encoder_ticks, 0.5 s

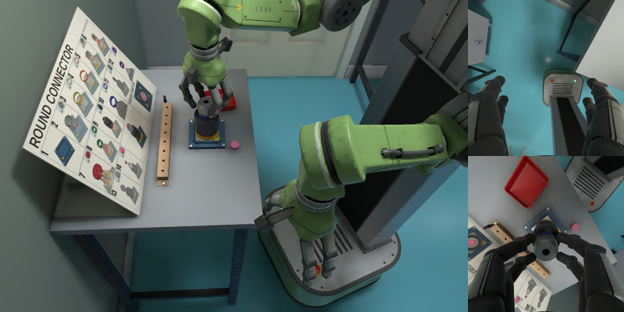R joints -1 -37 81 63 128 137 7, 424 -190 119, 0 0 -100, -54 84 0, 34, tips 19 -25 146, 18 25 147, -18 25 146, -18 -25 146. L joints 1 -41 83 72 118 150 -152, 404 201 154, 0 0 -100, 0 -100 0, 126, tips 18 74 147, 18 -74 147, -18 -74 147, -18 74 147. Torso joints 739. Base. Camera 627 383 749, -26 -52 -81, -92 40 4
2034,1625,2973,2765,3509,3604,2129,34,19,-25,146,18,25,147,-18,25,146,-18,-25,146,2055,1580,2993,2862,3394,3753,315,126,18,74,147,18,-74,147,-18,-74,147,-18,74,147,739,0,0,2048

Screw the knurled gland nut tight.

2035,1594,3032,2719,3533,3569,1412,34,19,-25,146,18,25,147,-18,25,147,-18,-25,146,2055,1577,3003,2858,3389,3759,310,126,18,74,147,18,-74,147,-18,-74,147,-18,74,147,736,0,0,2048
